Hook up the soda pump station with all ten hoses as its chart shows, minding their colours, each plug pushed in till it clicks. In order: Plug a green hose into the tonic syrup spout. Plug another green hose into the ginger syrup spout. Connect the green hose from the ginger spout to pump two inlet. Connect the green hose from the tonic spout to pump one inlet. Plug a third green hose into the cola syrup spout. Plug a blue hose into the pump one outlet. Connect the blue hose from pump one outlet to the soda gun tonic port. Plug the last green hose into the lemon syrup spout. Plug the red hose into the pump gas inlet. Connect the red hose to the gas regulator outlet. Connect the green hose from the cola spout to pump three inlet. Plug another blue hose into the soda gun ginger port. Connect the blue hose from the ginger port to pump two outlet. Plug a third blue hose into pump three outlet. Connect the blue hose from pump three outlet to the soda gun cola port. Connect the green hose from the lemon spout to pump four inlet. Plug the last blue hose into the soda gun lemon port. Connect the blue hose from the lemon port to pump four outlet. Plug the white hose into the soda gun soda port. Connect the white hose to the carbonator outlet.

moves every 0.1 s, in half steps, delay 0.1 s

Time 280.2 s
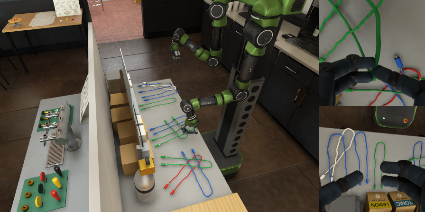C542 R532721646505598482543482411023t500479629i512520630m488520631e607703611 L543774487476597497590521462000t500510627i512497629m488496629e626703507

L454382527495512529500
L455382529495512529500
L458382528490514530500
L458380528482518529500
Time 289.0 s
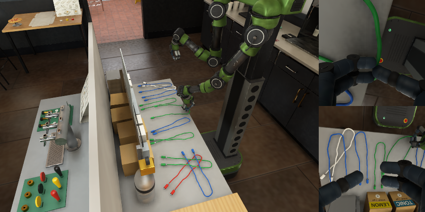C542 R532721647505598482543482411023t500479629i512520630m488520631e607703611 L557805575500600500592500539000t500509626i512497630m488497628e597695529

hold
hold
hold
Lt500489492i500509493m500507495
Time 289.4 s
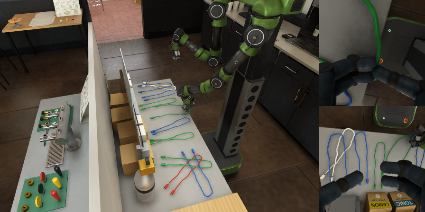C542 R532721647505598482543482411023t500479629i512520630m488520631e607703611 L558805575500600500592500539000t500509626i512497630m488497628e597696529

Lt500500498i500496498m500495499
Lt500514503i500482501m500481502
Lt500520503i500477501m500478502
Lt500519504i500479501m500480502
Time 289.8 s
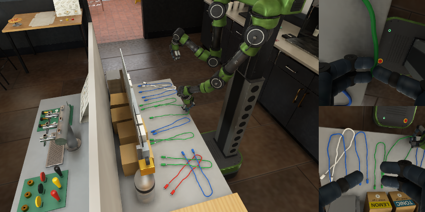C542 R532721647505598482543482411023t500479629i512520630m488520631e607703611 L558805575500600500592500539012t500516627i512487630m488487629e597696529

Lt500510502i500488501m500489501
Lt500503500i500495500
Li500499500m500499500
Lt500507505i500492505m500492505
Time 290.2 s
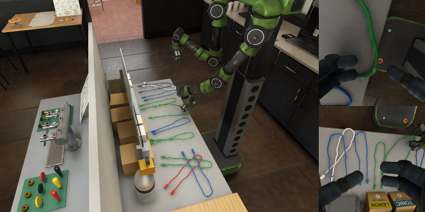C542 R532721647505598482543482411023t500479629i512520630m488520631e607703611 L558805575500600500592500539040t500529629i512472631m488472631e597696529

Lt500510508i500492507m500491507
Lt500509507i500491507m500491507
Lt500504504
hold
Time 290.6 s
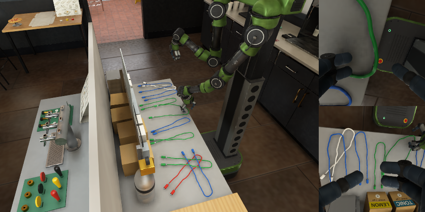C542 R532721647505598482543482411023t500479629i512520630m488520631e607703611 L558805575500600500592500539061t500539638i512461639m488462639e597696529

hold
L501492498
L501476498
L503464500
L503456500
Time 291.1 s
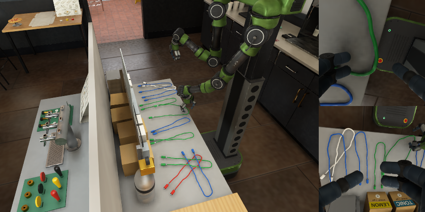C542 R532721647505598482543482411023t500479629i512520630m488520631e607703611 L557802575500600500592500539061t500539638i512461639m488462639e600697527

L503456500
L501454498
L501464498
L501478498
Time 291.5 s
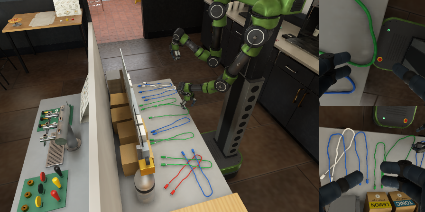C542 R532721647505598482543482411023t500479629i512520630m488520631e607703611 L558794575500600500592500539061t500539638i512461639m488462639e605699523

hold
hold
hold
L510488467500512500500t500496494i500505494m500504494
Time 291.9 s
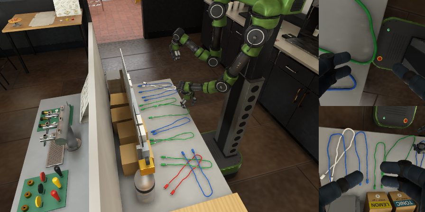C542 R532721647505598482543482411023t500479629i512520630m488520631e607703611 L557793575500600500592500539061t500539638i512461639m488462639e605699523

L518474433500522500500t500488492i500513492m500512492
L526462401500530500500t500488493i500512493m500512493
L528456385499534502500t500490496i500510496m500510496
L530454376501536508500t500493499i500506499m500506499
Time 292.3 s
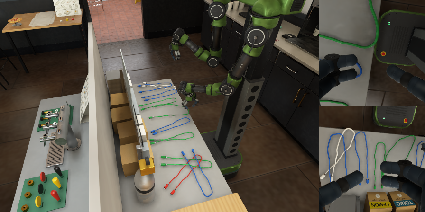C542 R532721647505598482543482411023t500479629i512520630m488520631e607703611 L561787560499600501597500523036t500527630i512474631m488474631e614702515

L531452375503534515500t500494500i500505500m500505500
L534452374503534525500i500505500m500505500
L535452376502534530500t500495498i500504499m500504499
L535454376498538529500t500499500i500502500m500502500
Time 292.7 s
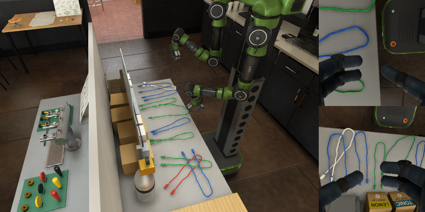C542 R532721646505598482543482411023t500479629i512520630m488520631e607703611 L566779538487599505599513502023t500521630i512480630m488480630e635703504

L532452376494542528500
L532452376489546521500
L531452378483550515500
L530452376478550506500
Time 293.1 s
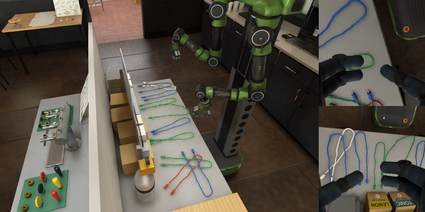C542 R532721646505598482543482411023t500479629i512520630m488520631e607703611 L572770516475597506593526475023t500520630i512481631m488480631e653700502

L527452377476550499500
L527452377476548492500
L527452377477544485500
L527452377483538477500
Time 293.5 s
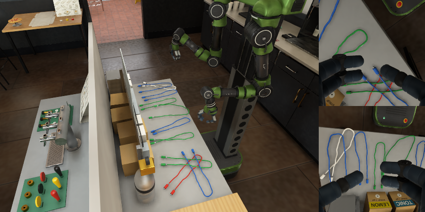C542 R532721646505598482543482411023t500479629i512520630m488520631e607703611 L577762494480598501582518445023t500521630i512481631m488480631e660698509

L527452377486530472500
L525452376494526472500
L526452374498526476500
L528452375499528482500
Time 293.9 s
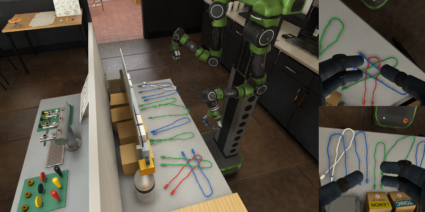C542 R532721646505598482543482411023t500479629i512520630m488520631e607703611 L582753473495600500572504431023t500521630i512481631m488480631e652700517

L531452375499532489500
L531452375496536495500
L531452375496538499500
L531452375496540499500
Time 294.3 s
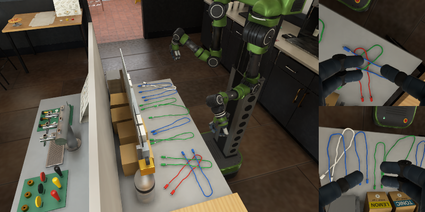C542 R532721646505598482543482411023t500479629i512520630m488520631e607703611 L587746454500600502558502419023t500521630i512481631m488480631e645701519

L531452375496540499500
L530450372496540499500
L530450372497540500500
L531450375497540500500
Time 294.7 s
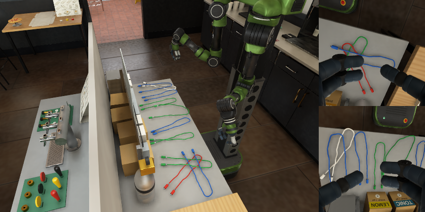C542 R532721646505598482543482411023t500479629i512520630m488520631e607703611 L592737432500600501537501407023t500521630i512481631m488480631e635703517

L530452376497538500500
L527456390496534499500
L524464410497528500500
L516476444497518500500
